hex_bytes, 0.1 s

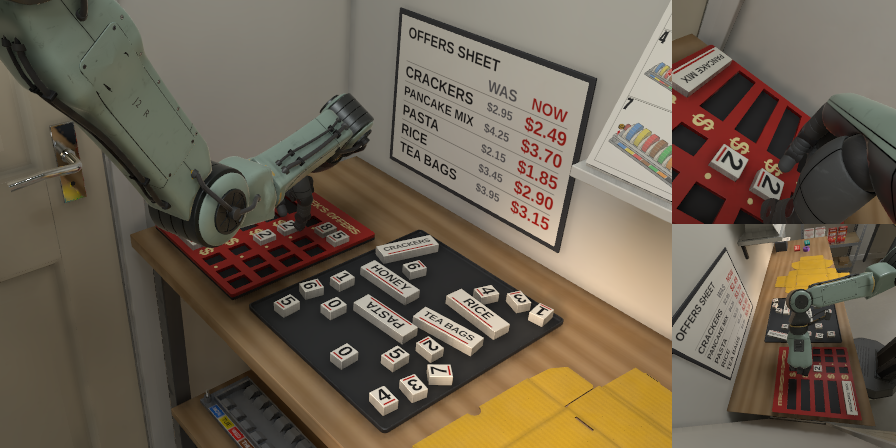R -66 726 1179, -1 100 1, -60 -1 80, 19, tips 19 29 148, 20 82 149, 8 53 86, -14 49 77. Camera 775, 1 53 85, 100 -2 0

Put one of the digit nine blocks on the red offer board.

7BA7617E58007F9832D8E8008008008018028108007FF80E80080080F
